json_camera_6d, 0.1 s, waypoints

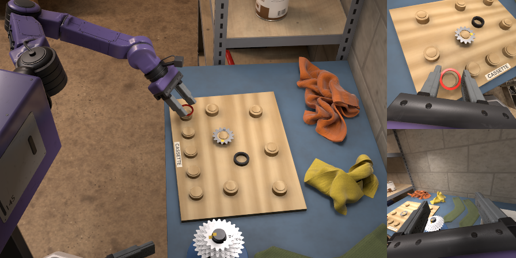R -57 246 912, 89 -30 34, 46 61 -64, 94. L -21 -65 1565, 61 71 34, -47 68 -57, 43. Base. Camera 1210, 0 -65 -76
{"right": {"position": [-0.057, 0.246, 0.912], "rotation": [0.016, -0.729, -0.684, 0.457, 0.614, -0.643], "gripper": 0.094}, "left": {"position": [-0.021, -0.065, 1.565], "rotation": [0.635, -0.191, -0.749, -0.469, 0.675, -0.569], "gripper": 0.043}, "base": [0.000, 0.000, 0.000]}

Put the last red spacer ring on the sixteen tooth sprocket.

{"right": {"position": [-0.058, 0.246, 0.911], "rotation": [0.016, -0.729, -0.684, 0.457, 0.614, -0.643], "gripper": 0.094}, "left": {"position": [-0.011, -0.052, 1.497], "rotation": [0.634, -0.191, -0.750, -0.468, 0.677, -0.568], "gripper": 0.033}, "base": [0.000, 0.000, 0.000]}
